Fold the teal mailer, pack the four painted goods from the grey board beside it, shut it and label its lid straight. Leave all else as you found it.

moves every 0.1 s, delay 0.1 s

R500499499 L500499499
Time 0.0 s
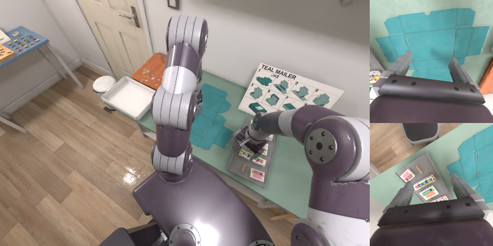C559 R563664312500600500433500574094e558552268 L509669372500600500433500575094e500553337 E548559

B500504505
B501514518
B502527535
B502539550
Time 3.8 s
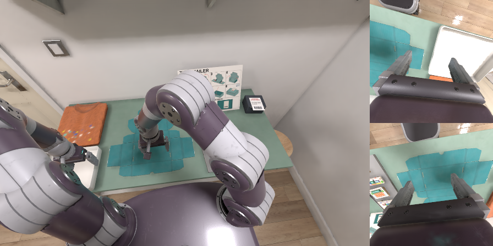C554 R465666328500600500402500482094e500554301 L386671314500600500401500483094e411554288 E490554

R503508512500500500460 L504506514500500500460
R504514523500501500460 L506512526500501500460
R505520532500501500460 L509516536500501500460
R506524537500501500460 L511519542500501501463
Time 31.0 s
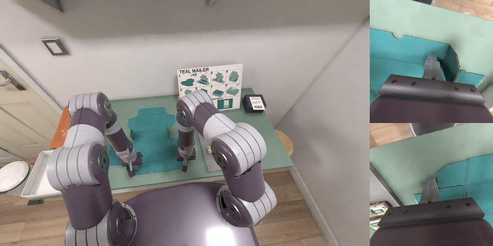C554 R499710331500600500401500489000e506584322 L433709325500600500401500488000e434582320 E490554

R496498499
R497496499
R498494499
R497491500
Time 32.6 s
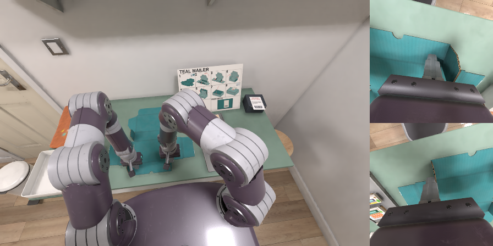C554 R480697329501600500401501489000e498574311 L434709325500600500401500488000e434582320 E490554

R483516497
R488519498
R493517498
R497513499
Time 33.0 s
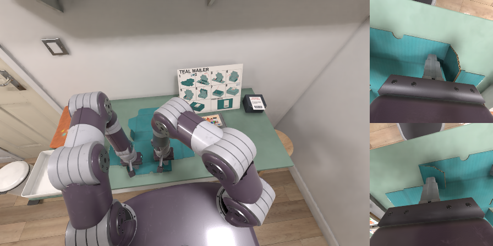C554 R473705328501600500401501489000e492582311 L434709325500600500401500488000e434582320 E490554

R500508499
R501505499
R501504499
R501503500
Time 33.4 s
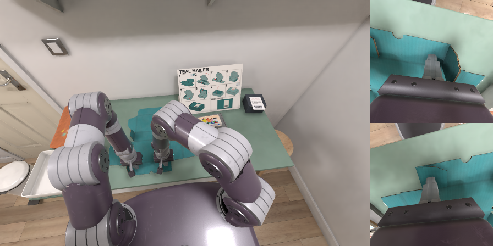C554 R472708328500600500401500489000e491585312 L433709325500600500401500488000e434582320 E490554

hold
hold
R501498500
R501492500
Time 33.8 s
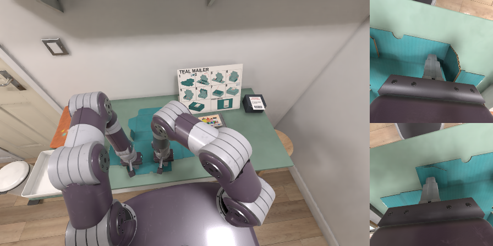C554 R472708328500600500401500489000e491586312 L433709325500600500401500488000e434583321 E490554

R502482500
R502473500 L500501499
R502469501 L500496499
R502468501500499500500 L499487500
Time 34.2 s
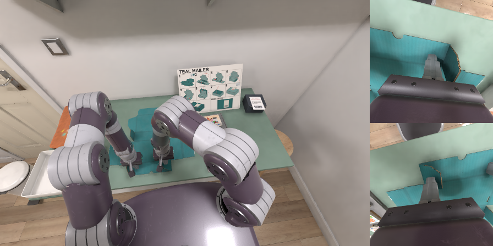C554 R473699328500600500401500489000e493579310 L433709325500600500401500488000e434582320 E490554

R502475500500497500500 L499472501
R502484499500495500500 L499462500
R503491498500491499500 L499463500500501500500
R504496499500486499500 L500470501500502500500
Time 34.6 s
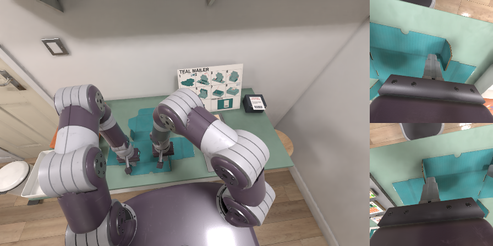C554 R474690328500600500402500483000e497571308 L433696325500600500401500488000e435572315 E490554

R504497499500480500500 L503483506500506500500
R505497498500476500500 L507496510499512500500
R506498498500474500500 L510503516499519500500
R506498498500472500540 L513506521501525500540
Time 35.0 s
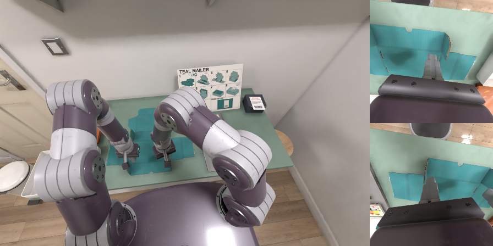C554 R475689328500600500412500452000e498569307 L435691329500600500400500502000e437566312 E490554

R505498499500472500540 L515508520504530497540
R505499499500472500540 L516509517505532494540
R505500499500472500540 L514508516507533493540
R506501499500472500531 L514508515508534492539
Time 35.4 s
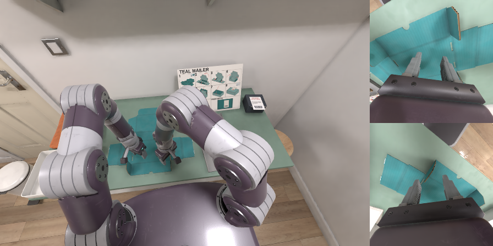C554 R477689327500600500441500420070e499568307 L441695337507600504411504546064e439571314 E490554

R506501500500472500500 L514508514508534491500
R505500500500472500500 L514508514508533491500
R505500500500474500500 L514508515508533491500
R505501500500476500500 L514508514508531491500
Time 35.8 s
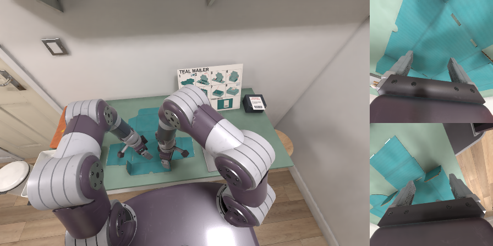C554 R479689328500600500480500402086e500568308 L447699344523597508447506585088e438579310 E490554

R504501500500480500500 L512507512507527492500
R503500499500485500500 L509505509505522494500
R503499499500490500500 L506503506504515496500
R502499499500494500500 L504502504503508497500
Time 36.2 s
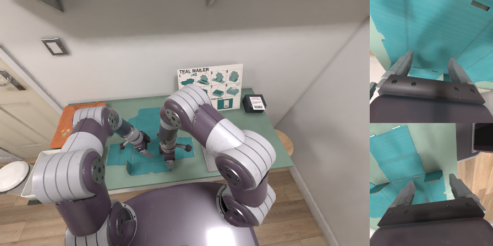C554 R481690328500600500508500400086e501568308 L452702349535593504484502599088e437588311 E490554

R501500499500497500500
R501500499 L501499500501501500500
L501499499
hold
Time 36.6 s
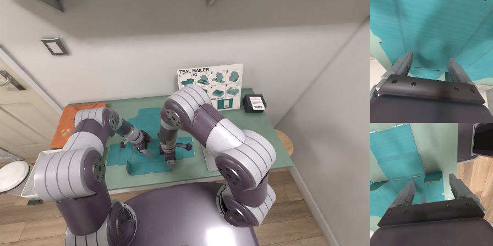C554 R481690328500600500512500401086e501568308 L453702350537593505489500599088e437590312 E490554

L502500499
R499499499 L505502499500501500500
R498500498500501500500 L509504500
R498502497 L513506501500501500500
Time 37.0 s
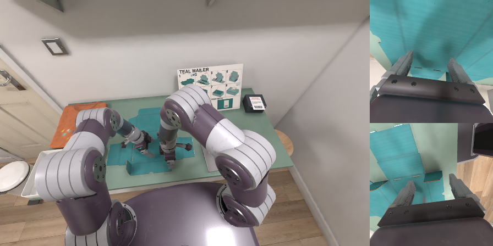C554 R481690328500600500511500401086e501568308 L454703350537593504490500599088e437590312 E490554

R498505498501501500500 L515508501
R499509499 L511507501500500500500
R500513499 L506506499
R500517499 L503504500
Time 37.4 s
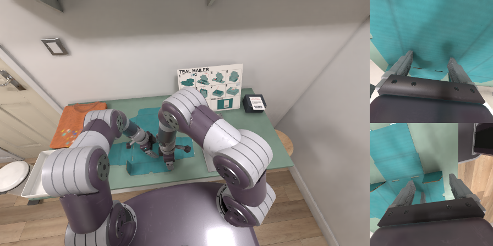C554 R480693327500600500510500401086e499570309 L459707351537593503490500600088e440593314 E490554

R500518499 L501504500
R500519499 L501505499
R501519499 L501507499
R501516500 L501509499
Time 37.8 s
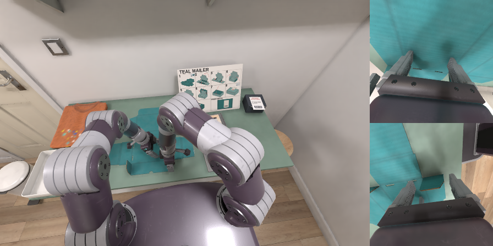C554 R480702328500600500510500401086e496577312 L459707351537593504490500600088e441595315 E490554

R500512501 L501511499
R500508501 L501512499
R500505501 L501513499
R499500505
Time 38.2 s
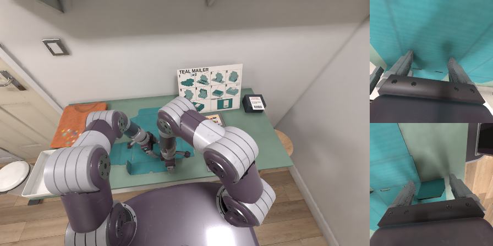C554 R480707328500600500510500401086e494583314 L459707352537593504490500600088e440595315 E490554

R499496509
R499492510
R499489509
R499486509
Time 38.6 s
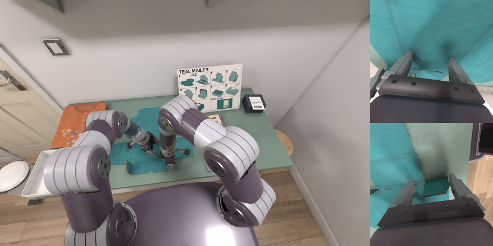C554 R479704331500600501510501401086e495582315 L459707352537593504490500600088e440595315 E490554

R499484511
R498483516
R497484519
R496487523
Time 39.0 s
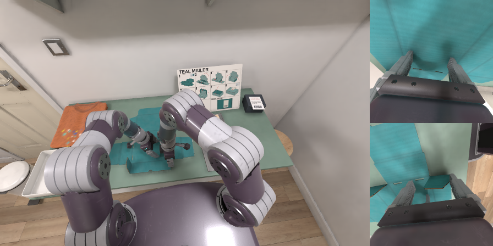C554 R479697335500600499510499401088e498577316 L459707353537593504490500600088e440595316 E490554

R496489527
R496494529
R496498529
R497503528
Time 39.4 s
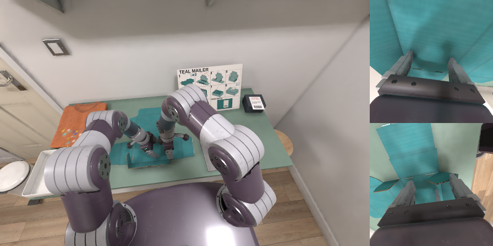C554 R478692344500600498510498401087e500575318 L459707352537593504490499600088e440595316 E490554

R498507525
R498509521
R499510516
R499510512
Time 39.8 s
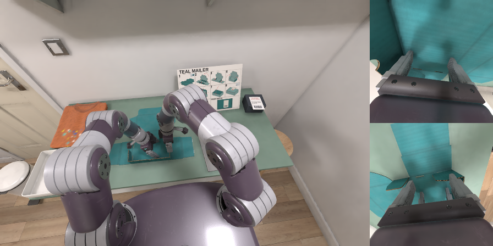C554 R477694353500600499510499401086e501579323 L459707352537593504490500600088e440595316 E490554

R499509508
R500507505
hold
hold
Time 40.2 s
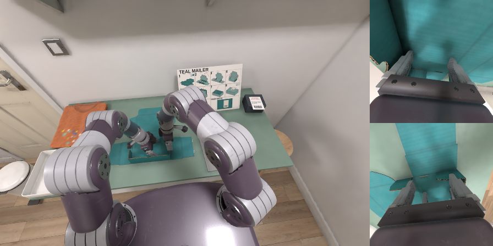C554 R477695356500600499510499401086e500581324 L459707352537593504490500600088e440595315 E490554

hold
R500498500
R500491500501500500508
R499487505501500500500
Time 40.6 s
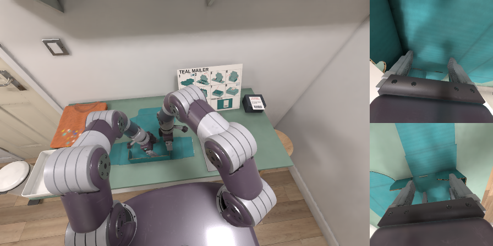C554 R477694356500600500510500401089e501581324 L459707352537593504490500600088e440595315 E490554

R498487512
R496492527
R495498539
R496502542
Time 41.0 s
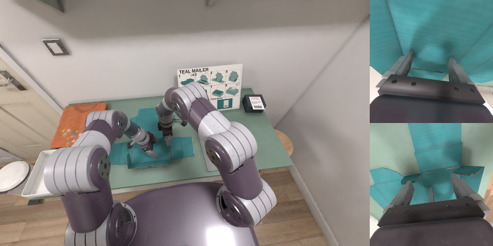C554 R476689363500600500510500401094e502579325 L459707352537593504490500600088e440595315 E490554

R497506538
R497516524
R498527511
R499534504
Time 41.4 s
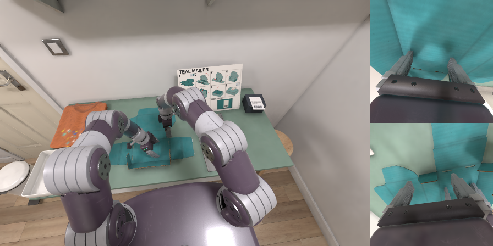C554 R474694376500600500510500401094e502590332 L459707352537593504490500600088e440595315 E490554

R500535501
R500524498
R500512494
R500500493
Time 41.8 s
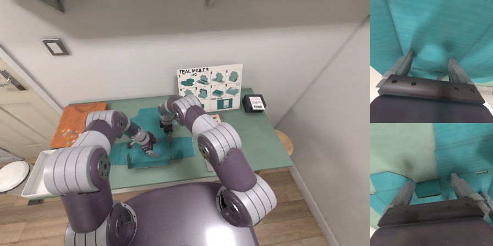C554 R475705376500600500510500401094e501600334 L459707352537593504490500600088e440595315 E490554

R500492492
R500488492
R501486490
R502486487498500499500
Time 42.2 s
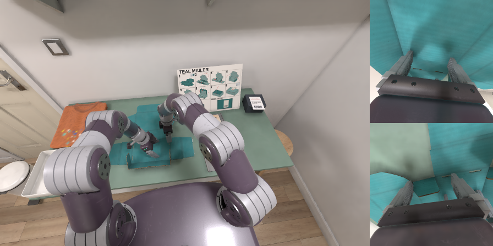C554 R474701373499600502510502401094e501595332 L459707352537593504490500600088e440595315 E490554

R503486484497500499500
R503486481495500499500
R502487479493500499500
R502489478491500499500
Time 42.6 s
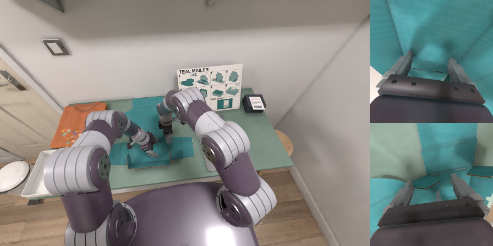C554 R475694367500600498510498400094e501587329 L459707352537593504490500600088e440595315 E490554

R503492477488500499500
R503495476487500498500
R503499477487500498500
R502502479489499499500
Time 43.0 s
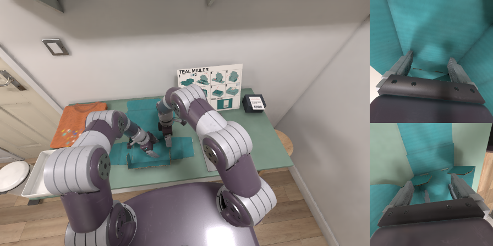C554 R476691357502599484509484402094e502584328 L459707352537593504490500600088e440595315 E490554

R502504482492500499500
R502505485
R502506489498500500500
R501506493501500500500
